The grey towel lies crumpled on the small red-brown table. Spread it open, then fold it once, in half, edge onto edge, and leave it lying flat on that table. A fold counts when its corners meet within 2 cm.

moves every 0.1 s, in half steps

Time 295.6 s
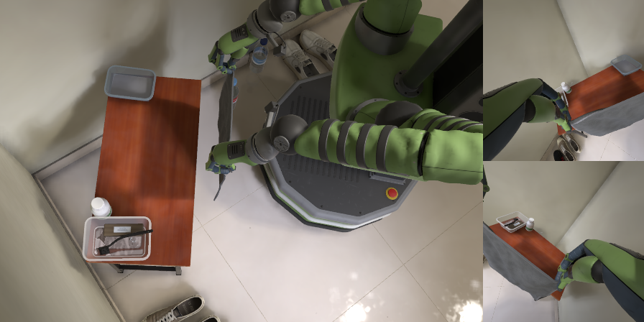C570 R526763410505600501401505487000t513541645i524551643m506556643e633665426 L524763342505600501600495507001t514466646i522448643m506451644e627662314

hold
hold
hold
hold
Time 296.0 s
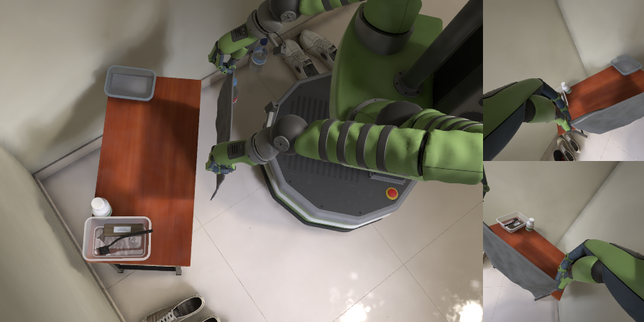C570 R526763410505600501401505487000t513541645i524551643m506556643e633665426 L524763342505600501600495507001t514466646i522448643m506451644e627662314

hold
hold
hold
hold
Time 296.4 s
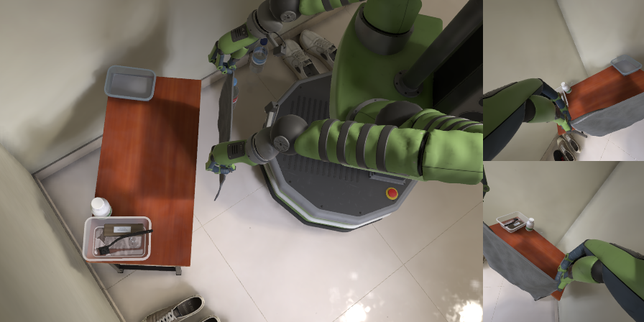C570 R526763410505600501401505487000t513541645i524551643m506556643e633665426 L524763342505600501600495507001t514466646i522448643m506451644e627662314

hold
hold
Ri497489495
hold
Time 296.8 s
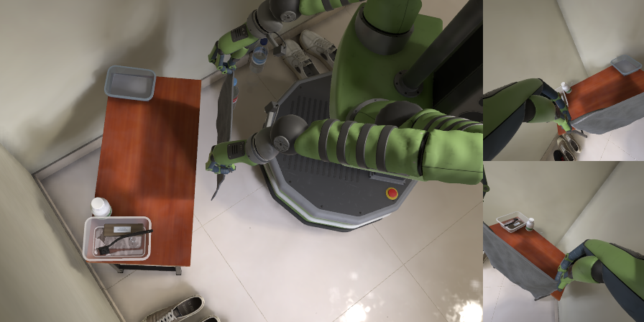C570 R526763410505600501401505487000t513541645i524551643m506556643e633665426 L524763342505600501600495507001t514466646i522448643m506451644e627662314

hold
hold
hold
hold
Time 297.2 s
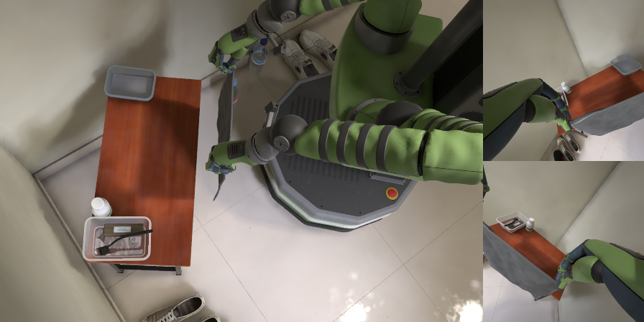C570 R526763410505600501401505487000t513541645i524551643m506556643e633665426 L524763342505600501600495507001t514466646i522448643m506451644e627662314

hold
hold
hold
R499514502 L499514502
R495532503499500502500 L496530501499500502500
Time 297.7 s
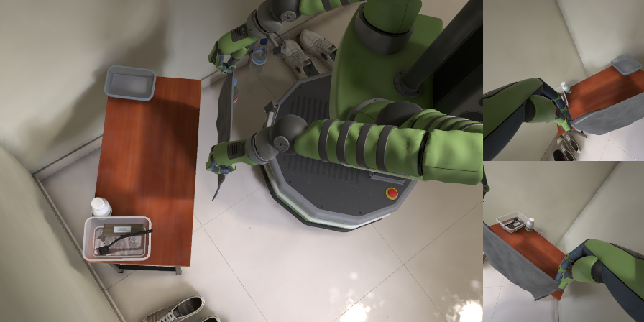C570 R526763410505600501401505487000t513541645i524551643m506556643e633665426 L524763342505600501600495507001t514466646i522448643m506451644e627662315

R491554503499500504500 L491552501499500504500
R489566503 L487564500498500506500
R489574503499500504500 L485574499498500506500
R489568503499500504500 L487568502498500506500
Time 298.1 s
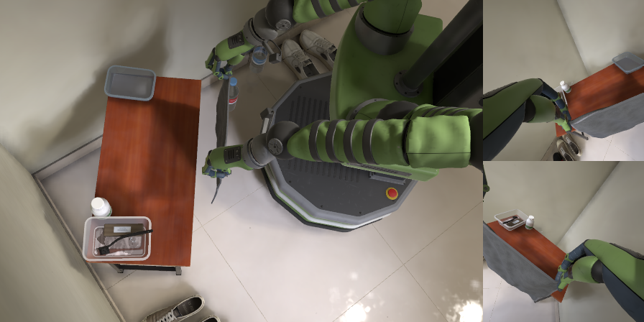C570 R524773410503600501401503487000t513541645i524551643m506556643e628666427 L522772342503600500600497507001t514466646i522448643m506451644e619657323

R489554503498500506500 L491556503
R491540503 L493540502501500504500
R491530501498500506500 L493530502501500504500
R491528503 L494528500501500504500
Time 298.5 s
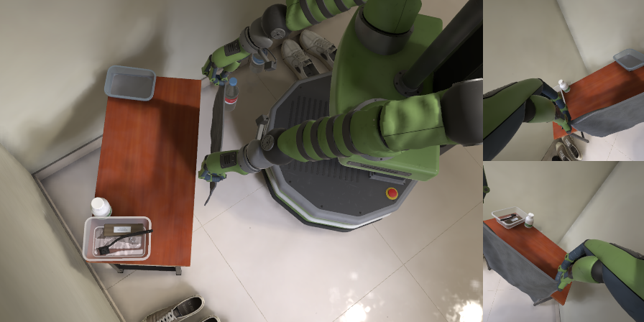C570 R522781410501600500401501487000t513541645i524551643m506556643e621667428 L520780342501600500600499507001t514466646i522448643m506451644e609655332

R491528503500500506500 L494528500499500504500
R491528503 L493528502499500504500t502481498
R491528501500500506500 L491528501501500504500
R491528501 L491526503501500504500
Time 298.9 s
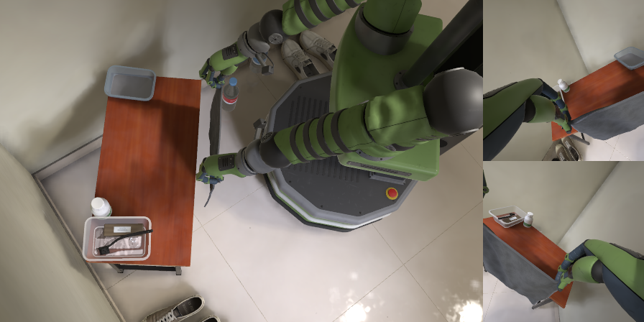C570 R520785410498600500401498487000t513541645i524551643m506556643e617667429 L519785342499600499600501507001t514465646i522448643m506451644e603655336

R484534503499500508500 L482532503499500508500
R469546505498500514500 L468542502499500516500e426518514
R453558503497500522500 L453556503499500523500
R436568504495500530500 L435568506498500531500
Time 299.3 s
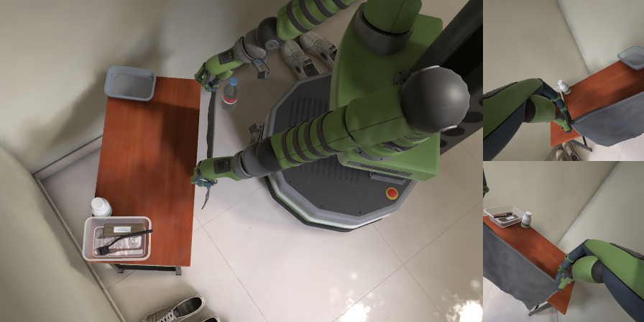C570 R516792410493600499401493487000t513541645i524551643m506556643e608669433 L514791342493600498599507507001t514465646i522448643m506451644e593657337

R417578504494500538500 L417578509498500539500
R404586504491500546500 L403586506498500546500
R395592506492500550500 L394592508498500550500i499509496
R391594505492500552500 L393596507498502552500
